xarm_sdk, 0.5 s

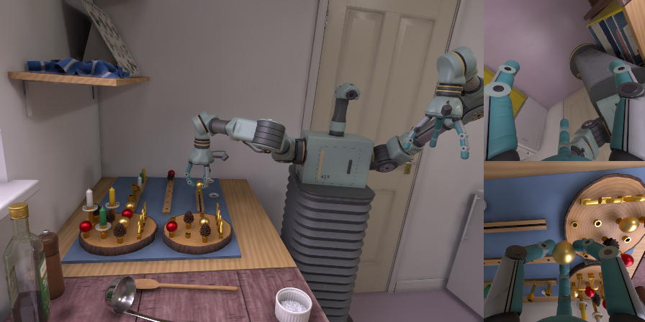R 209 -552 162, 0 0 -100, 92 -39 0, 32, tips 0 -25 146, 20 12 146, -21 12 146. L 421 166 417, 0 0 -100, 0 -100 0, 142, tips 0 82 147, 71 -41 147, -71 -41 147. Base. Camera 1285 -412 568, -96 1 -27, -1 100 8
right.set_servo_cartesian([209.0, -552.2, 161.7, -179.8, 0.3, 67.0])
right.set_gripper_position(193)
right.move_thumb(0.0, -24.8, 146.2)
right.move_index(20.1, 11.8, 146.2)
right.move_middle(-20.8, 12.3, 145.7)
left.set_servo_cartesian([421.0, 165.6, 417.3, -180.0, 0.1, 0.0])
left.set_gripper_position(850)
left.move_thumb(0.0, 82.0, 146.6)
left.move_index(71.1, -41.1, 146.5)
left.move_middle(-71.1, -41.0, 146.5)
base.move(0.0, 0.0, 0.0)

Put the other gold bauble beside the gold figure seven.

right.set_servo_cartesian([234.9, -535.6, 125.7, -179.9, 0.0, 67.0])
right.set_gripper_position(100)
right.move_thumb(0.0, -11.3, 140.9)
right.move_index(2.8, 1.2, 137.1)
right.move_middle(-5.7, 3.4, 138.6)
left.set_servo_cartesian([420.6, 165.5, 417.6, -180.0, 0.1, 0.0])
